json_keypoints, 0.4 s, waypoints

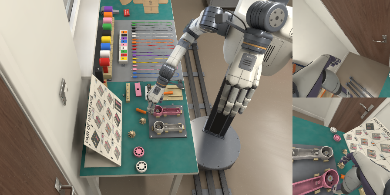R 281 -382 95, 0 1 -100, 97 -23 0, 75, tips 15 3 125, 23 92 126, 6 94 125, -10 40 66, -21 39 60. L 597 -68 758, 0 0 -100, -100 0 0, 96, tips 15 12 123, 21 -106 124, 4 -106 125, -13 -107 122, -28 -104 102. Base. Camera 1110 -102 1342, -55 -23 -80, -41 91 2
{"right": {"points": [280.8, -383.0, 215.1, 234.3, -371.2, 95.2, 327.0, -393.2, 94.9], "thumb": [15.4, 2.8, 124.6], "index": [23.2, 92.3, 125.9], "middle": [6.4, 93.8, 125.2], "ring": [-10.3, 40.2, 66.0], "little": [-20.9, 39.3, 59.7]}, "left": {"points": [596.8, -67.6, 877.9, 538.9, -67.7, 757.8, 654.9, -67.7, 757.9], "thumb": [15.0, 12.0, 123.1], "index": [21.1, -105.7, 124.2], "middle": [4.0, -106.2, 125.3], "ring": [-12.6, -106.9, 121.5], "little": [-28.2, -104.4, 102.2]}, "base": [0.0, 0.0, 0.000]}

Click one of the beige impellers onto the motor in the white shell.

{"right": {"points": [315.2, -406.9, 206.7, 284.1, -398.8, 86.8, 346.1, -413.5, 86.6], "thumb": [15.3, 19.9, 124.7], "index": [23.3, 77.0, 125.5], "middle": [6.4, 74.2, 125.3], "ring": [-10.5, 40.2, 66.1], "little": [-20.4, 39.3, 59.7]}, "left": {"points": [597.3, -68.0, 877.6, 539.3, -68.1, 757.6, 655.3, -68.1, 757.6]}, "base": [-0.1, -0.1, 0.000]}
